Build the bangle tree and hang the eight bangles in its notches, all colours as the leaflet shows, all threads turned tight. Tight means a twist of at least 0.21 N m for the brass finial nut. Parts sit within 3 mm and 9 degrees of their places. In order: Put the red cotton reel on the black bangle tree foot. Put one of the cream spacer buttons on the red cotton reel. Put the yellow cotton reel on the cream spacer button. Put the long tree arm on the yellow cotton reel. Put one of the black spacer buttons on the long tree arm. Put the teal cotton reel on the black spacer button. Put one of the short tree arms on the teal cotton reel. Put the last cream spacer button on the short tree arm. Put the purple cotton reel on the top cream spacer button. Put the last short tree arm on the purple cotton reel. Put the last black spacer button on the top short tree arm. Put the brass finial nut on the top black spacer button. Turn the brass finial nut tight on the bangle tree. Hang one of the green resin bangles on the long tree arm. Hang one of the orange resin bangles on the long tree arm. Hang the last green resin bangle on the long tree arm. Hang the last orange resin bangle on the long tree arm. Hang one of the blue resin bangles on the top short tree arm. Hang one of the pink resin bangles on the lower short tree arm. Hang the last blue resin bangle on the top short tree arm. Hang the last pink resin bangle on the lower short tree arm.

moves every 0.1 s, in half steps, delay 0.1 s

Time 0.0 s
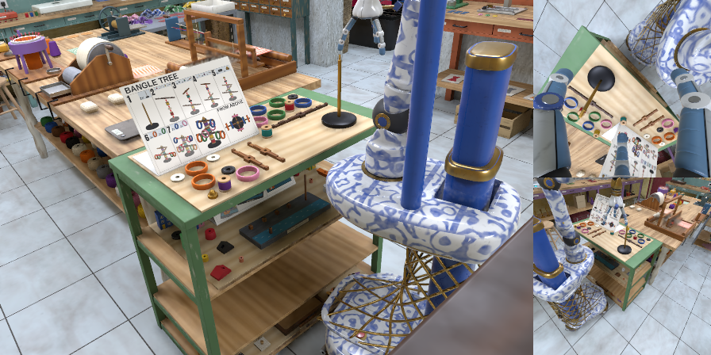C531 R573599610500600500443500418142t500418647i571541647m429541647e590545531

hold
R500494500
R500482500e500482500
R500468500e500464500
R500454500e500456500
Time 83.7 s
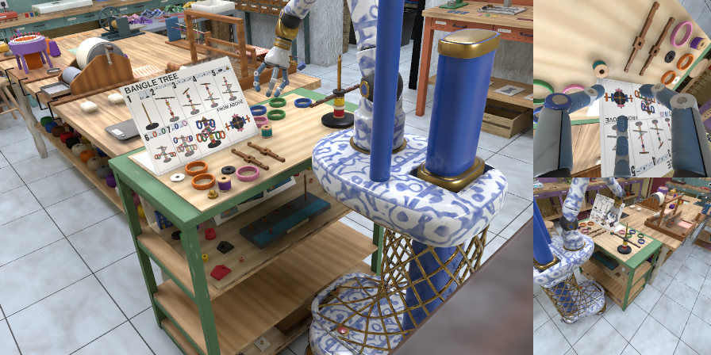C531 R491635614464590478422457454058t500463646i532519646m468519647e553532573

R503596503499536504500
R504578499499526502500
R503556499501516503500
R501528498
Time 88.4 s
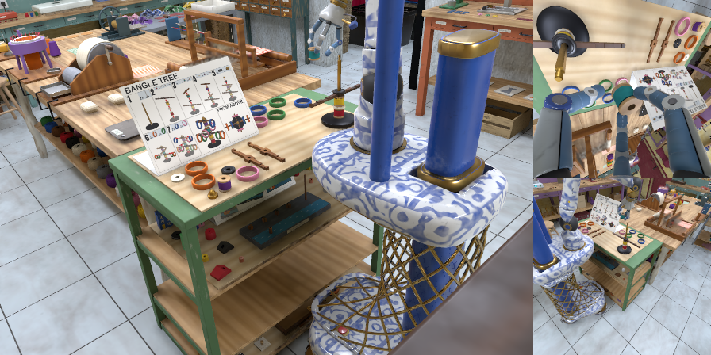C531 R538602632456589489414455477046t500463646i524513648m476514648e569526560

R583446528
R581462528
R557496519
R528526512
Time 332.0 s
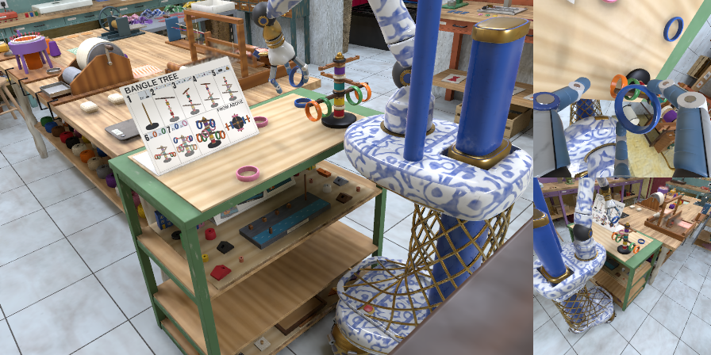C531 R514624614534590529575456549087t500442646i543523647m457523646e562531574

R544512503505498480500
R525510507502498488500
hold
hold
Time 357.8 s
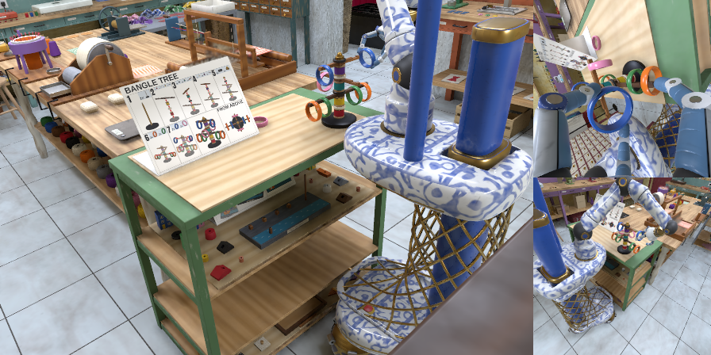C531 R586624660431567474572562469086t500457646i551529647m457530646e584547618

R467500491496494505500
R457502483497496503500
R456504474497498503500
R462504474
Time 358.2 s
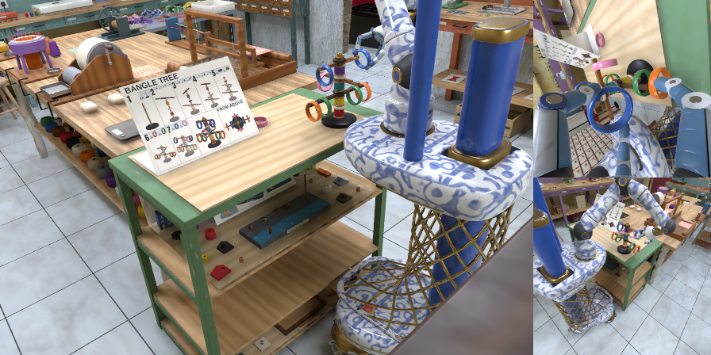C531 R580624658430565471571563469086t500457646i551529647m457530646e582547617

R472504482
R487502489
hold
hold
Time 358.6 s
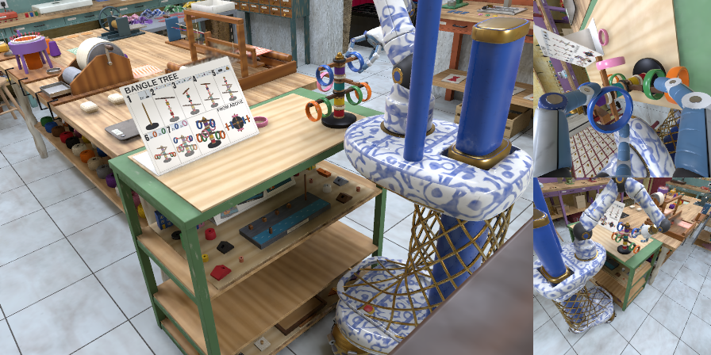C531 R574625654429564470571564469086t500457646i551529647m457530646e580544614

hold
R501506498501500498500
R499512496
R498514495495500507500
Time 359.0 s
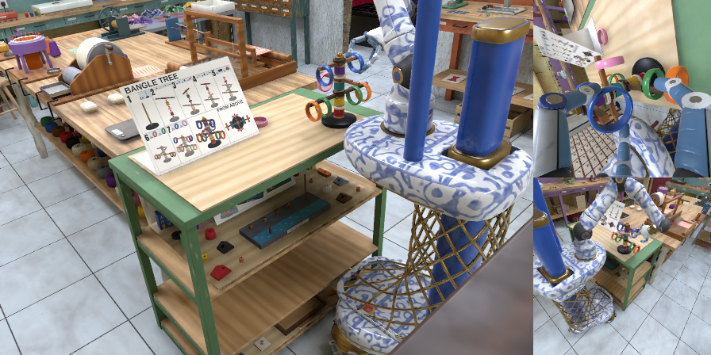C531 R574626653430565470571563469086t500457646i551529647m457530646e579544614

R496512494490500516500
R495510496488500517500
R493508495488500515500e524514521
R497506497493502508500
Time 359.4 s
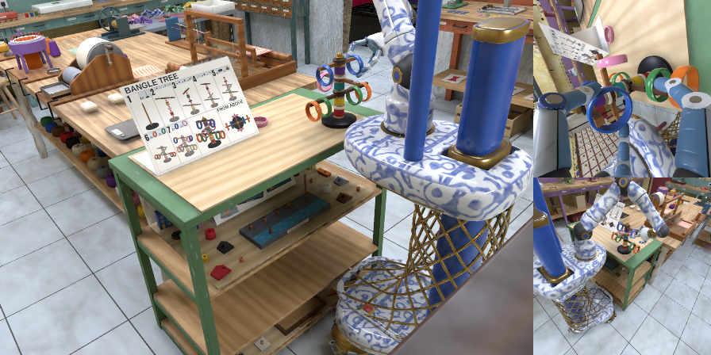C531 R573628652424555466565567465087t500457646i551529647m456529646e581548618

hold
hold
hold
R500500500t500497501m506493500
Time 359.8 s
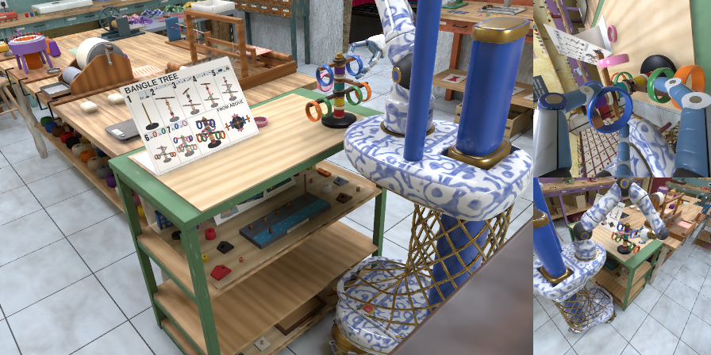C531 R572629652423553465563568463087t500457646i551529647m456530646e584549619

Rt500499500m502498500
Rm499500500
Rt500502499i501501500m498502500
Rt500500499i502501500m497501500
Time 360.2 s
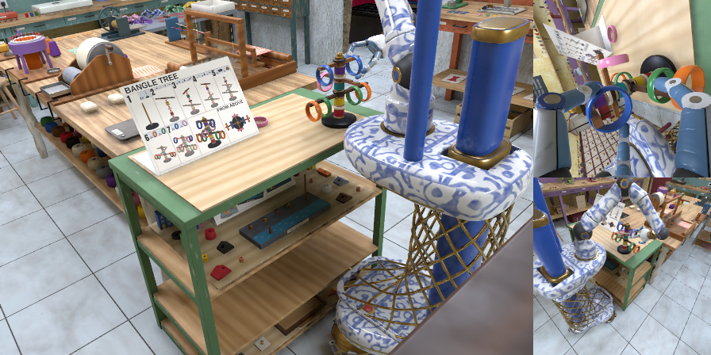C531 R572629652423553465563568463089t500455646i551529647m456530647e583548619

Rt500498500i503502500m497501500
Rt500493500i506503500m494502500
Rt500488501m494501500
Ri502501500m497499500
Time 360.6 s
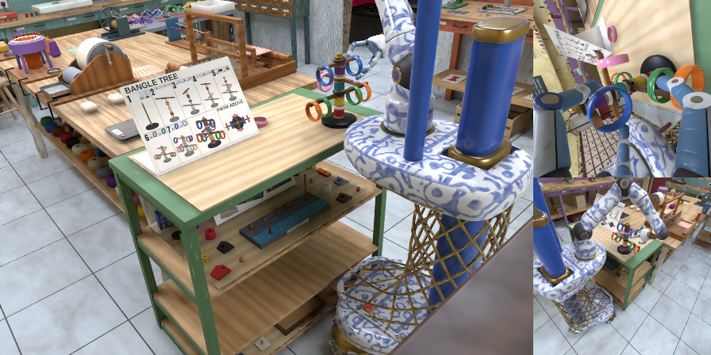C531 R572629652423553465563568463098t500450646i555532647m451532647e584548619

Ri499499500m500497500
R501496503i497499500
R512474508i496498500e524488493
R521450520502500501500i496498500e532480486
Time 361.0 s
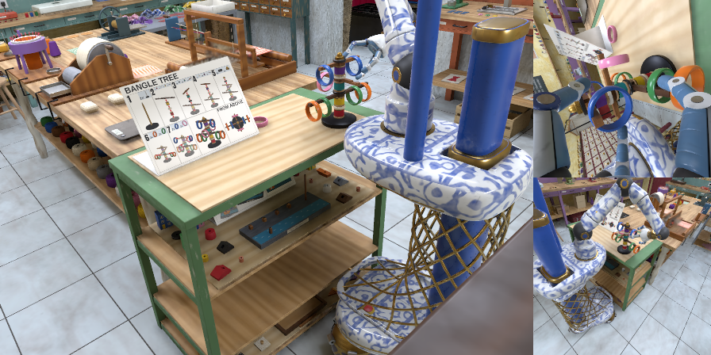C531 R573628652423553465563568463103t500443647i554531647m450530647e584548619

R518426534505500498500i496498500e524478479
R499416544510500495500e521474471
R464426547513502494500e505474472
R430444548513502494500
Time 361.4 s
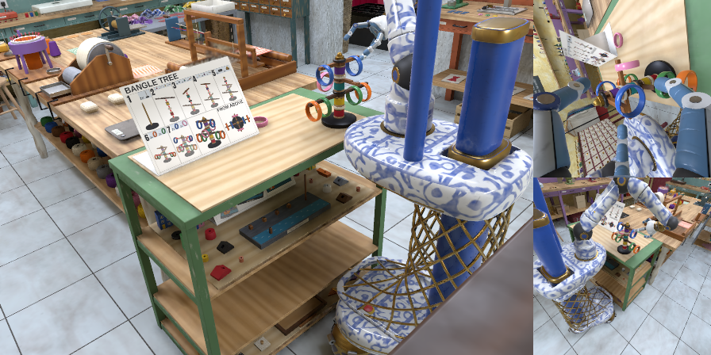C531 R574612660424557468565568467100t500442647i550529647m450529647e589544615

R404468538511502493500
R393490526513502494500
R391506515513502494500
R389518508513504494500
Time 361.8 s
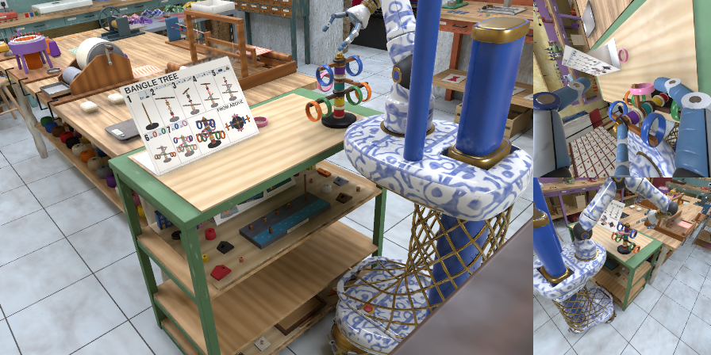C531 R554607668427564474569567472100t500442647i550529647m450529647e584540610

R388528499513504494500
R391534491513502494500
R395540484513502494500
R398546481513502494500
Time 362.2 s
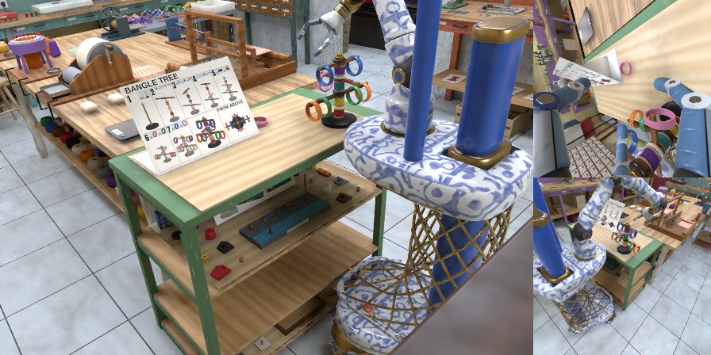C531 R531613668430569480572566477100t500442647i550529647m450529647e575539606

R402548476513502492500
R404552471513502492500
R406558465513502492500
R411562464513502492500
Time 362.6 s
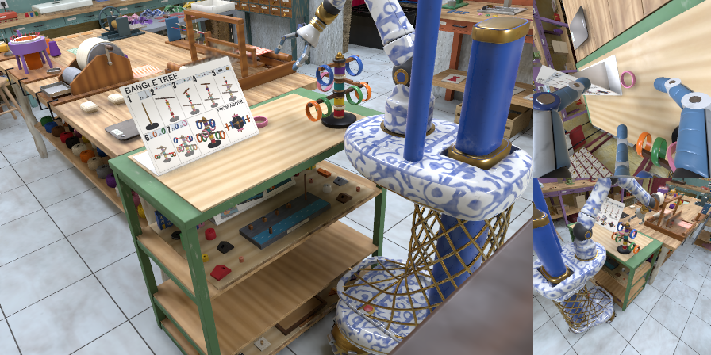C531 R510624663434574487575564483100t500442647i550529647m450529647e567539601

R415564459513502492500
R418566456513502492500e452512475
R422570451513502492500e450516474
R426572451513502492500
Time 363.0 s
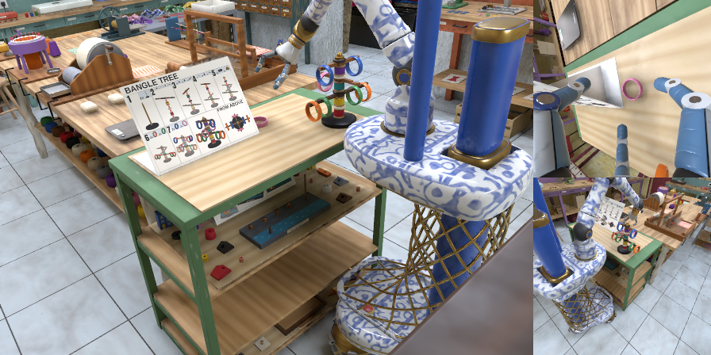C531 R491637655438578495578561488100t500442647i550529647m450529647e557542597

R431574448513502492500
R439574449513502492500
R460568463511502493500
R481556476
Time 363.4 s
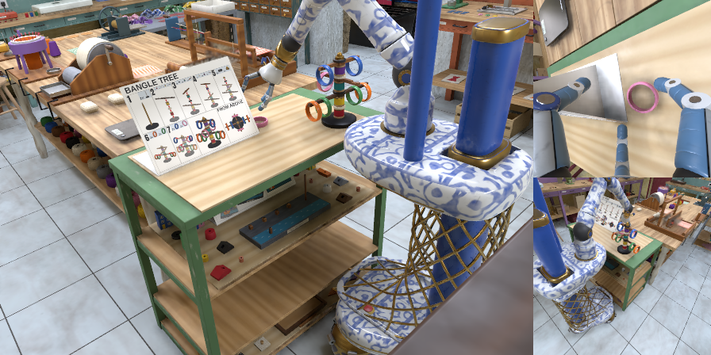C531 R477652645442581503581558493100t500442647i550529647m450529647e547547593

R493532489503500499500
hold
hold
hold
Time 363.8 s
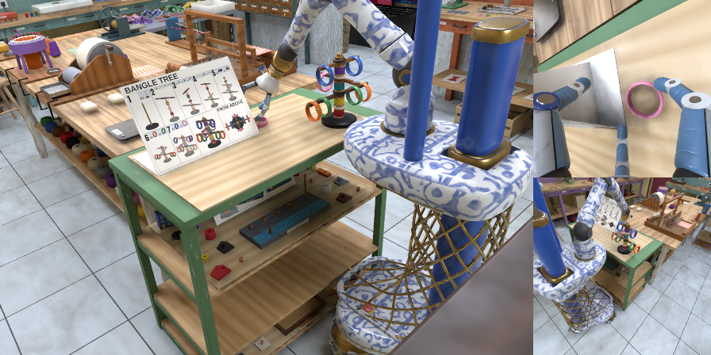C531 R475658643443582504582557494100t500442647i550529647m450529647e544550593

R499516504
R498532506500502500500
R498538506
R499536502
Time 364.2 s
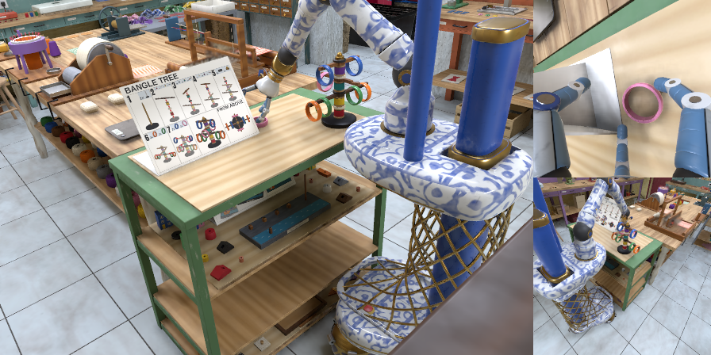C531 R475663644443582505582557493100t500442647i550529647m450529647e543552595

R502528501
R500518500
R500510500
hold
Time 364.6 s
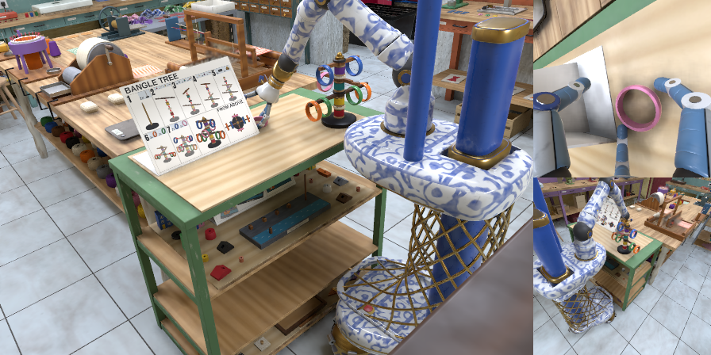C531 R474668644443582505582557493100t500442647i550529647m450529647e541555598

hold
Rm508495500
Ri487493500m510494500
Ri486492499m508495500
hold
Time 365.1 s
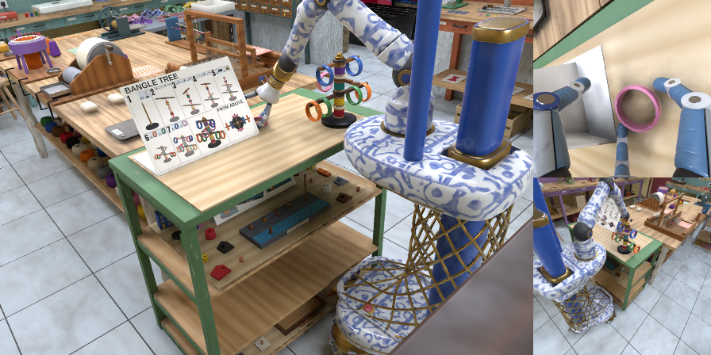C531 R475668644443582505582557493093t500442647i547528647m456526647e541555598

Rm504498500
Rm508498500
Rm512498499
Rm515497498
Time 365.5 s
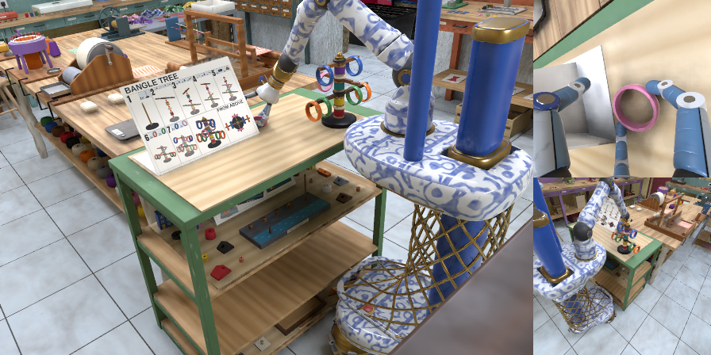C531 R475668644443582505582557493087t500442647i541522646m456524647e541555598

Rm516498498
Rm516498497
hold
hold
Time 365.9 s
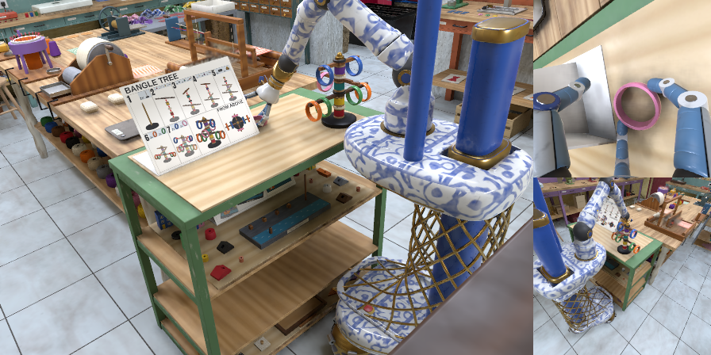C531 R475668644443582505582557493087t500442647i545522646m461523646e541555598

R506472502
R515446505
R546442514
R576452520e539460490
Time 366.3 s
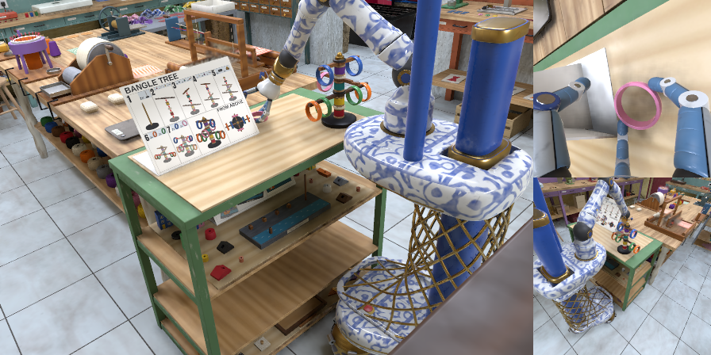C531 R476662645443582505582557493087t500442647i546522646m462523646e544552596

R584466502
R571474468
R528480433
R488482413
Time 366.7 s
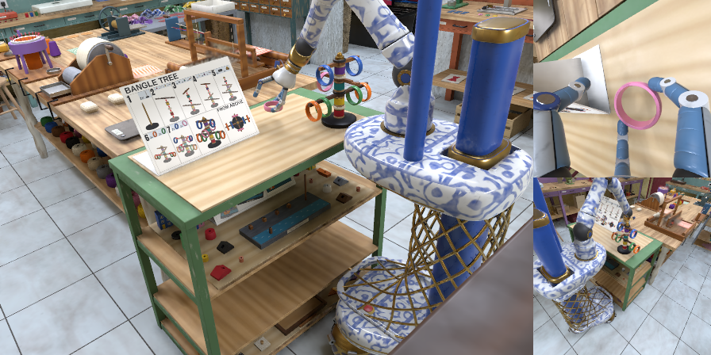C531 R492654644442582505581558493086t500442647i546522646m462523646e553542593

R478486418
R489488441
R497492471
R500498489
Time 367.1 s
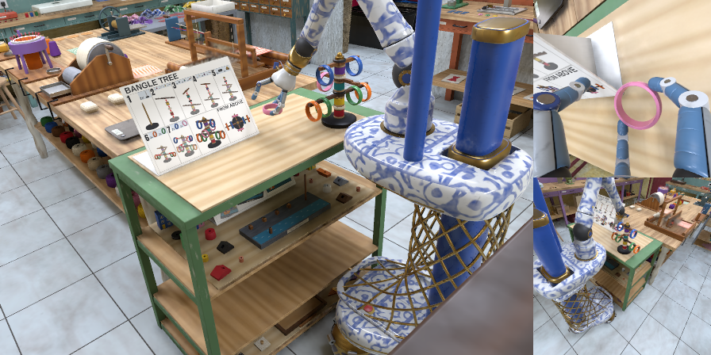C531 R489651628443582505581558493087t500442647i546522646m462523646e557536585

hold
hold
hold
B498502500
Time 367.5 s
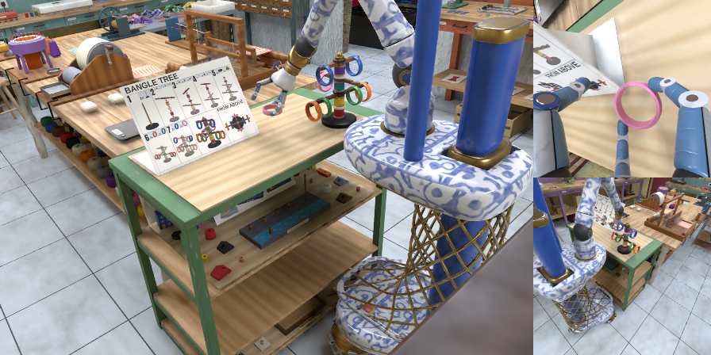C531 R489651627443582505582557493087t500442647i546522646m462523646e557536584

B495507500
B492512500
B488517500
B485521500
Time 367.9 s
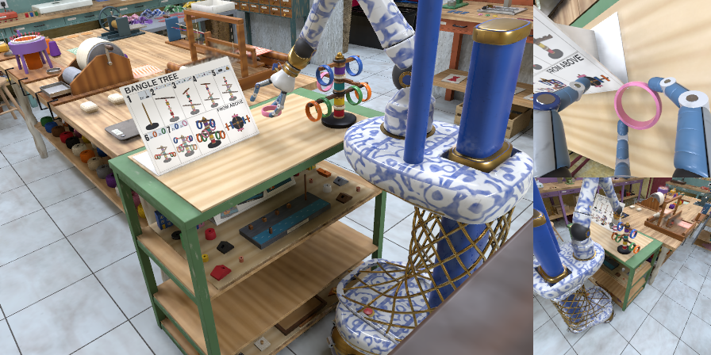C531 R488651623443582505582557493087t500442647i546522646m462523646e556536581

B482525500
B480529500
B478532500
B476535500
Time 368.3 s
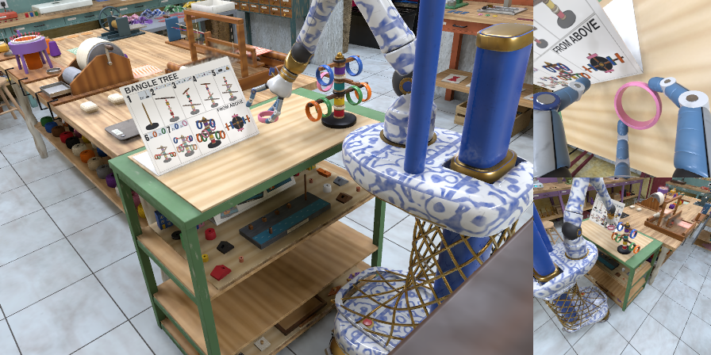C531 R485651609443582505582557493087t500442647i546522646m462523646e553536568

B474536500
B474537500
B474537500
B475536500
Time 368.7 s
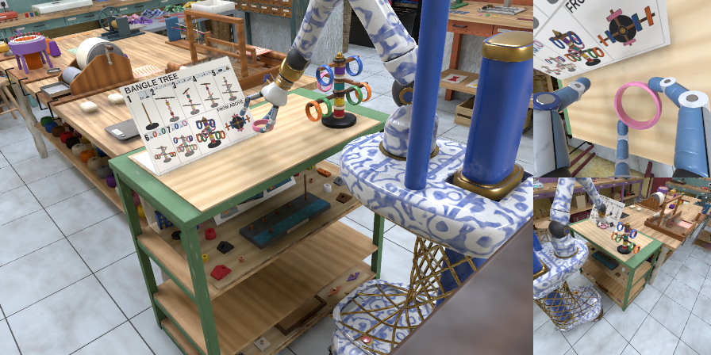C531 R481650590443582505582557493087t500442647i546522646m462523646e549536550

B475535500
B477533500
B479530500
B481527500
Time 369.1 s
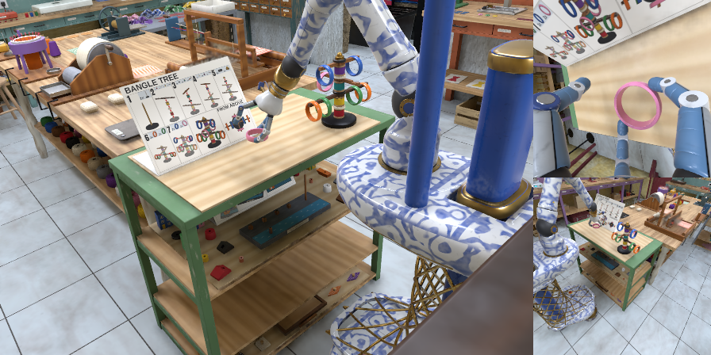C531 R476650573443582505582557493087t500442647i546522646m462523646e544536532

B484522500
B487518500
B490514500
B494509500
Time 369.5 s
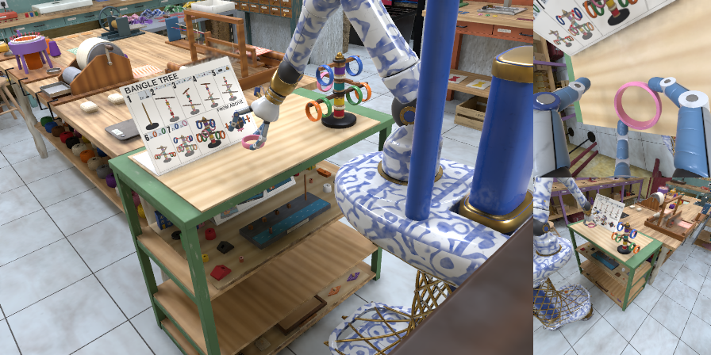C531 R474651562443582505582557493087t500442647i546522646m462523646e541536520

hold
hold
hold
hold
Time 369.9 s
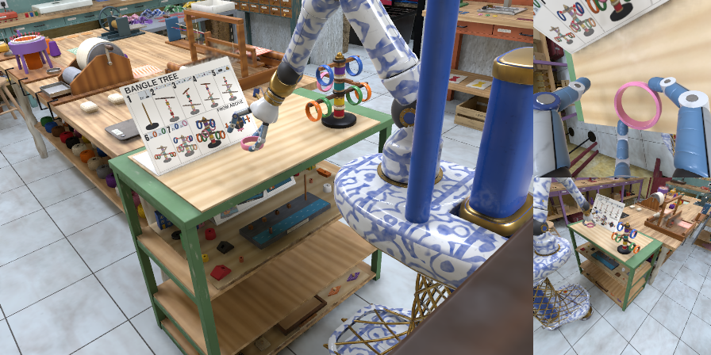C531 R473651561443582505582557493087t500442647i546522646m462523646e541536517

R521492507509492499500
R543484517519482500500
R556478522523476500500
R558480522524474498500
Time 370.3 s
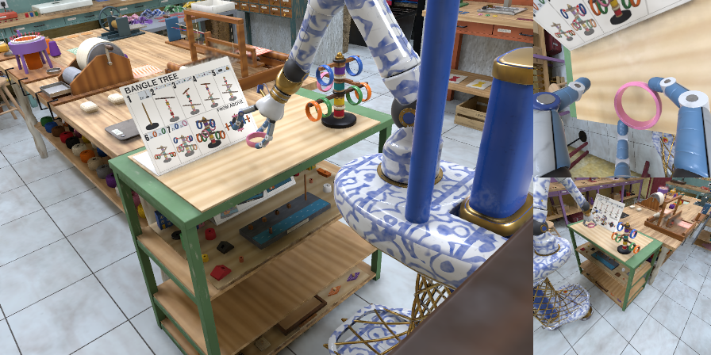C531 R479648563442581507582558505087t500442647i546522646m462523646e544534517

R560480521527474497500
R560482521527476497500
R562482522527476497500
R562484522525474494500
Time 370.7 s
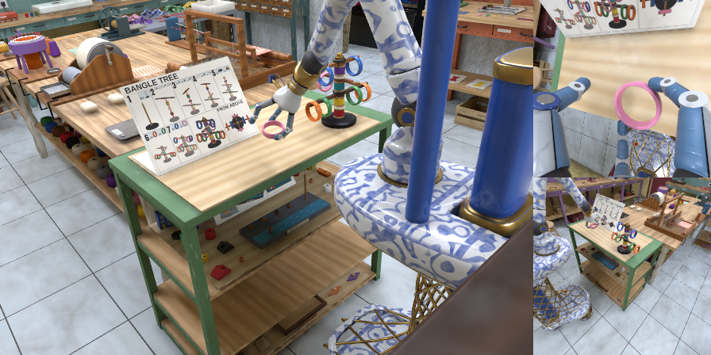C531 R492644568442580513579552532087t500442647i546522646m462523646e552530516

R562484522525474494500
R561484519527474495500
R563486520527476495500
R563486520525476494500
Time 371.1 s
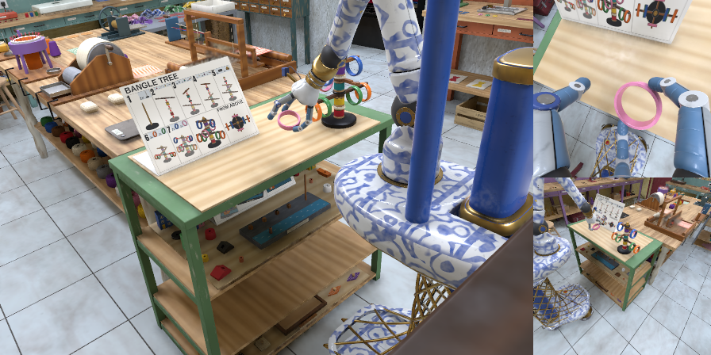C531 R506640572442579518572541556087t500442647i546522646m462523646e560528514

R563488520525476494500
R563488520526476492500
R564488518526476492500
R563488520526476492500
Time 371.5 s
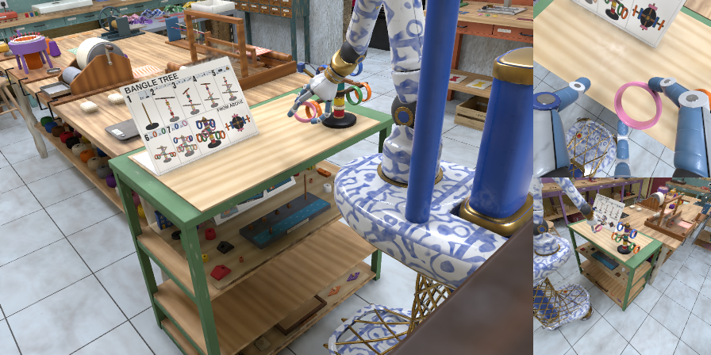C531 R520638577442578523562524575087t500442647i546522646m462523646e566526513

R563490520526476492500
R564492518526476492500
R564492518526476492500
R565492521527476490500
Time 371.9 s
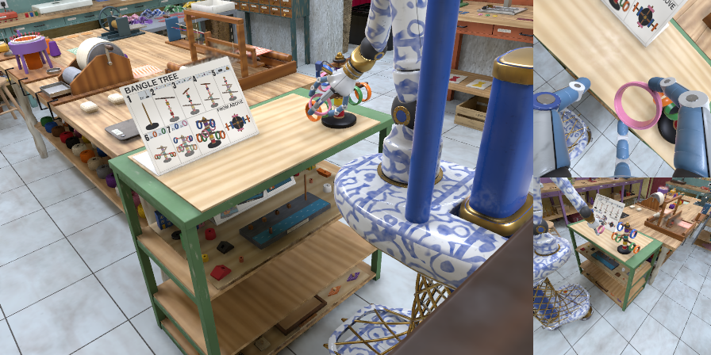C531 R533635581441576527547505588087t500442647i546522646m462523646e571525512

R565494521527476490500
R563494520527478490500
R563496520527478490500
R564496518525478488500
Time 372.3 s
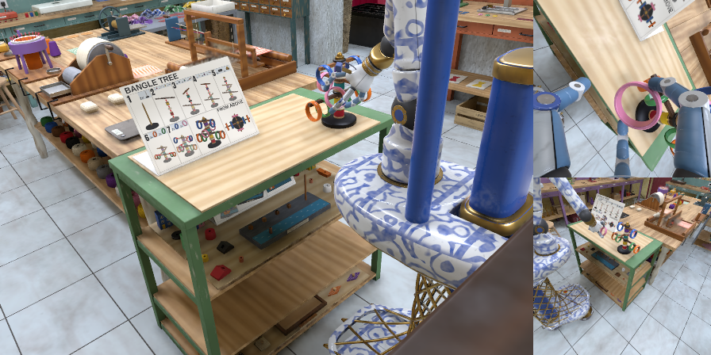C531 R547634585441574533531483594086t500442647i546522646m462523646e574525513

R565498521525478488500
R564498523527478488500
R564500523527478488500
R562502524525478488500
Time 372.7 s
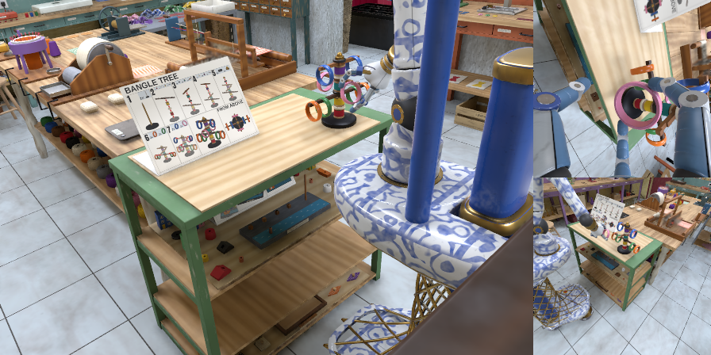C531 R562633590441572537513463592086t500442647i546522646m462523646e575526518

R561504526525478488500
R560508529527478488500
R553514538528478487500e504526556
R542518542526480486500e501528558
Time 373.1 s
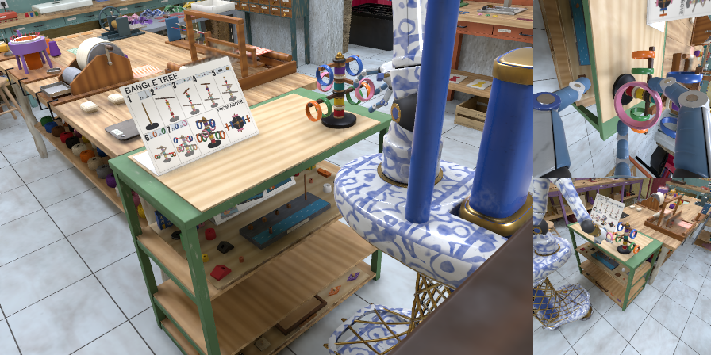C531 R575635596441569541493445583086t500442647i546522646m462523646e577530527

R517520542521484488500
R498520537515490493500
R491512520510496497500
hold
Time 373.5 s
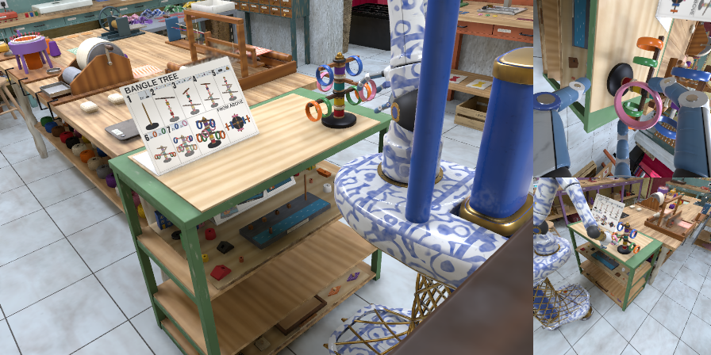C531 R578639604441568544480435573086t500442647i546522646m462523646e577535538

R498500499
hold
R499500504
R493500513502500501500
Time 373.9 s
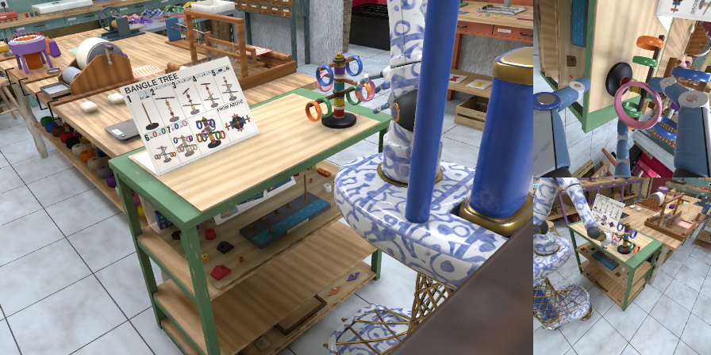C531 R577639604441567545480434573086t500442647i546522646m462523646e577535538

R486502527503500503500
R475506540503500503500
R471506545
R473506535502500501500
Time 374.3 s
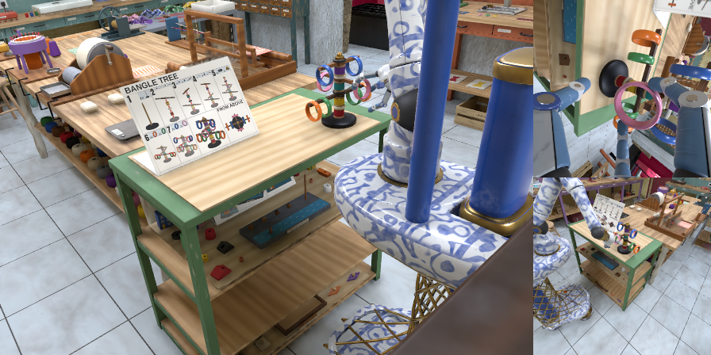C531 R574640611440565546481433571086t500442647i546522646m462523646e576538541

R481504525
R490502511502502501500
hold
R500498500
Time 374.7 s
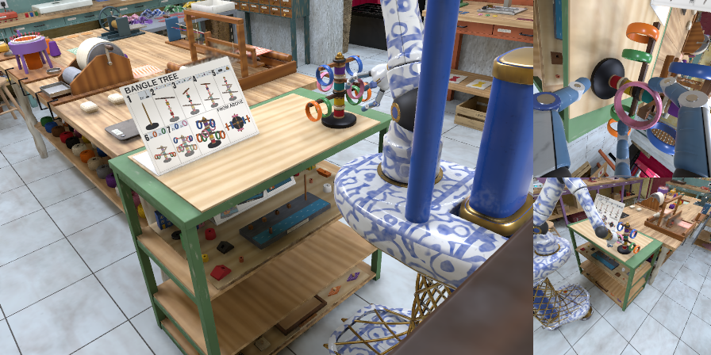C531 R570641616440565547482432571086t500442647i546522646m462523646e574540544

hold
hold
R502508501500498500500
R503514503501496503500
R500516506508498507500
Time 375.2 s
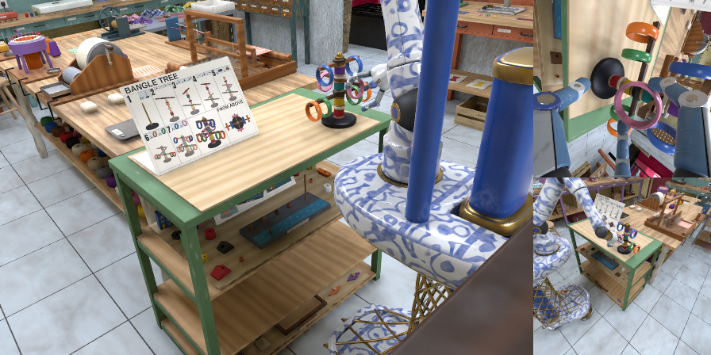C531 R570641616440565547482432571086t500442647i546522646m462523646e574540544

R497514508513500511500
R495510507517500512500
R495508507515500512500
R499504504510500508500
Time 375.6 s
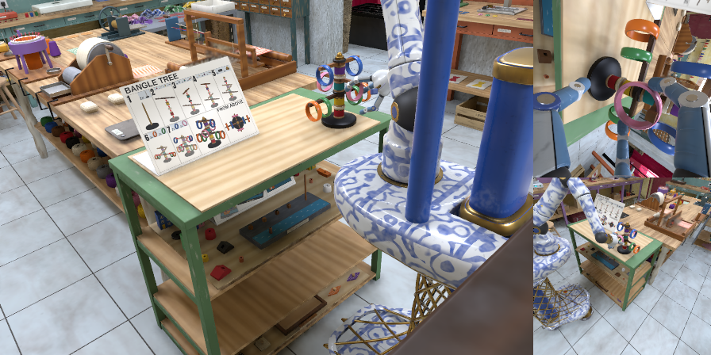C531 R569644617435556551486425564086t500442647i547522646m462523646e577544549

hold
R500500500
hold
hold
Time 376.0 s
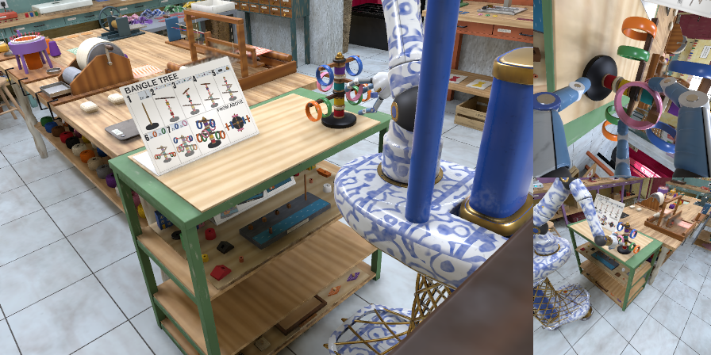C531 R569644618433552554488422561087t500442647i547522646m462523646e578546551

hold
R499500497
hold
hold
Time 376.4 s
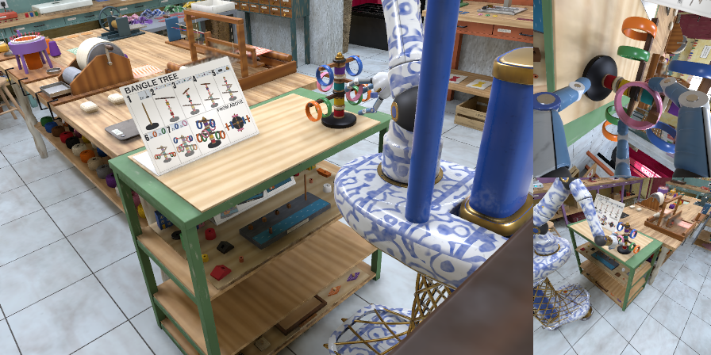C531 R569644618433552554488422561087t500442647i547522646m462523646e578546551

hold
Ri495499500m498500501
Ri500500501m500500501
Rt500499500i501501500m500501500
Rt500498500i502501500m500501499
